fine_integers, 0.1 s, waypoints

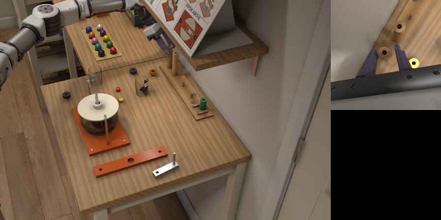R 926 228 100, 38 -44 -82, -76 -65 0, 38. Base. Camera 344 -1037 1028, 30 68 -67, 92 -40 2
92562,22797,9965,25228,-11574,8021,3837,0,0,0

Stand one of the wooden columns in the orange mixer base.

92649,22895,9838,25198,-11646,8035,37,-20,2,0
